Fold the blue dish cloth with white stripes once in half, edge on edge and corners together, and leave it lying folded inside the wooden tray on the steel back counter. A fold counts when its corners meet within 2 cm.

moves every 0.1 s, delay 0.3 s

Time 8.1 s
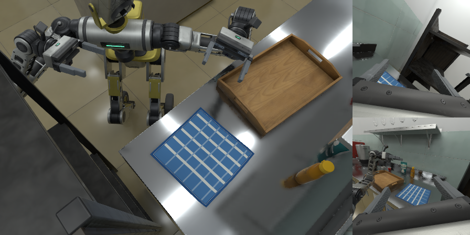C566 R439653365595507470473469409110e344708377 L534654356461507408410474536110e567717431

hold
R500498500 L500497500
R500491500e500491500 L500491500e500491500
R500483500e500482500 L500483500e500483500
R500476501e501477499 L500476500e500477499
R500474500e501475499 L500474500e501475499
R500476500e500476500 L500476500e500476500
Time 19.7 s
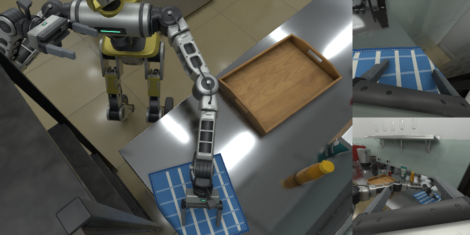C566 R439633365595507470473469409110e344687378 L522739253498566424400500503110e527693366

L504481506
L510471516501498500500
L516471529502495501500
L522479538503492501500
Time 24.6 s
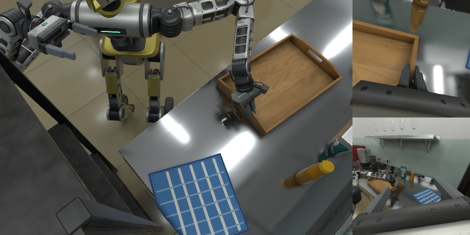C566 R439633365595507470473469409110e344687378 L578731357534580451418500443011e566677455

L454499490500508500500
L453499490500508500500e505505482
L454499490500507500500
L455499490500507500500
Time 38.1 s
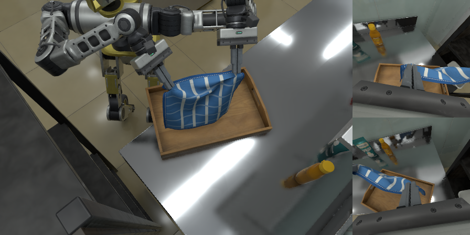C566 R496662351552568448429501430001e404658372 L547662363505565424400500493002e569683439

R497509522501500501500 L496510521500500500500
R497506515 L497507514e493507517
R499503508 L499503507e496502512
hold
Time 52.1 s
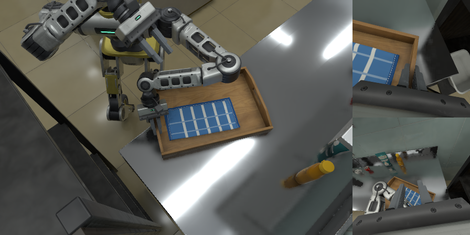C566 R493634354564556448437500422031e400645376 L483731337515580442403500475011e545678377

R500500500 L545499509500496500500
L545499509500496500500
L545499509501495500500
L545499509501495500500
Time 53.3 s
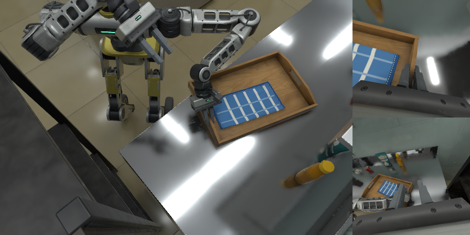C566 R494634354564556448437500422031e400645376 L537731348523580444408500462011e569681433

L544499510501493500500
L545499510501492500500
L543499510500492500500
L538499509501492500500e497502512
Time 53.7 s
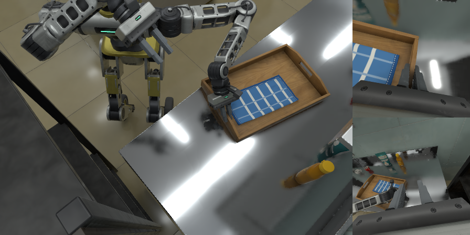C566 R494634354564556448437500422031e400644376 L556731352527580446411500455011e568682447

L531499507501493500500e498503507
L523499505501495500500
L516499504500496500500
L508499503
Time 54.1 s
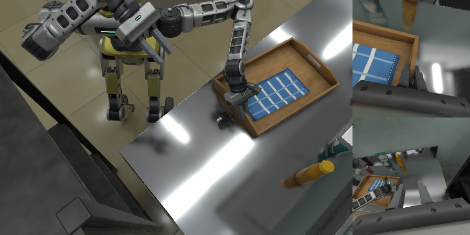C566 R494634354564556448437500422031e400644376 L573731356532580449415500447011e566682455

L503499502500498500500
hold
hold
hold
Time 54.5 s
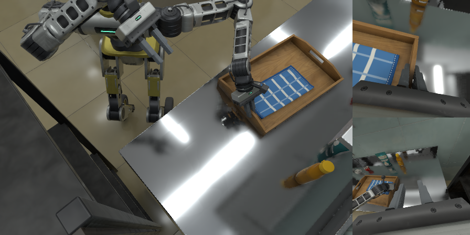C566 R494634354564556448437500422031e400644376 L578731357533580450417500444011e565682456

hold
hold
L499498499
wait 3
L499498501500499500539
L499496501
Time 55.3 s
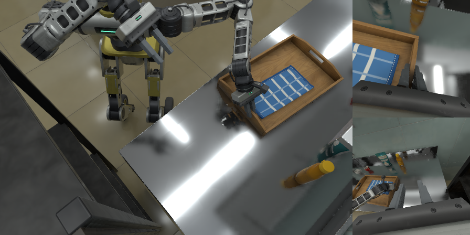C566 R494634354564556448437500422031e400644376 L578731357534580450417500444011e565682456

L499489502
L499480502
L496468501500501500500
L492459500499502499500e500502499
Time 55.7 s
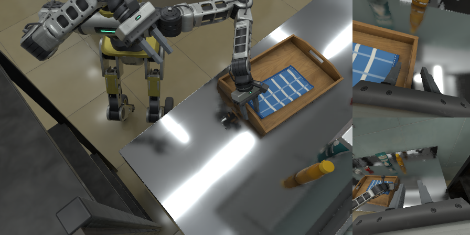C566 R494634354564556448437500422031e400644376 L578730357534580450418500443050e566682456

L487456498498503499500e501503494
L482457495497504498500e503502491
L479459494497505498500
L479461494497506498500
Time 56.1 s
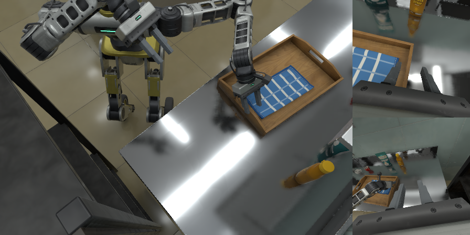C566 R494634354564556448437500422031e400644376 L575715357534579449417500445050e565682456

L483467494497505498500
L487476496498503499500
L493487498
L498496499499501500500
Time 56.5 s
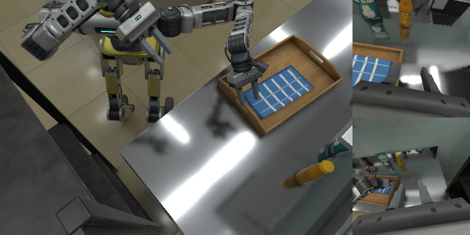C566 R494634354564556448437500422031e400644376 L567697355532576443413500451050e567683452

hold
hold
hold
hold
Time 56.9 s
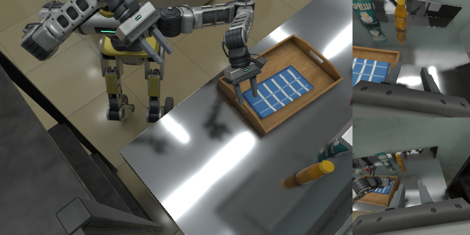C566 R494634354564556448437500422031e400644376 L564693354531574441411500454050e568682449

L501501500
hold
L501501500
hold
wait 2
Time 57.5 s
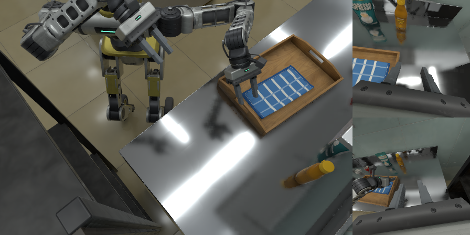C566 R494634354564556448437500422031e400644376 L565693354531574441411500454050e567682449

hold
hold
hold
hold
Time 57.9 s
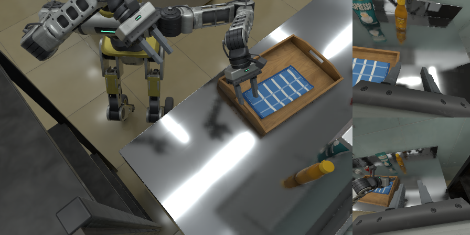C566 R494634354564556448437500422031e400644376 L565693354531574441411500454050e567682449

hold
hold
hold
hold
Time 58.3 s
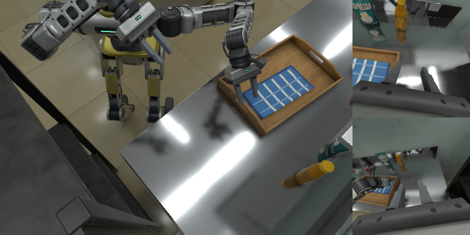C566 R494634354564556448437500422031e400644376 L565693354531574441411500454050e567682449

done
